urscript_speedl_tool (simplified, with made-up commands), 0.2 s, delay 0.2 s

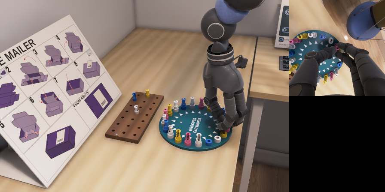R 187 495 651, 13 99 -2, 51 -9 -85, 0, tips 0 -11 177, 15 11 179, -15 4 177. Base. Camera 538, -3 53 85, 100 5 0

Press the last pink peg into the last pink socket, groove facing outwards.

speedl(in_tool([0.000, 0.000, 0.000, 0.00, 0.00, 0.00]), a=5)
rq_move(219)
set_thumb([0.000, -0.044, 0.000])
set_index([0.000, 0.046, -0.005])
set_middle([0.000, 0.057, 0.005])
set_base([0.000, 0.000, 0.00])
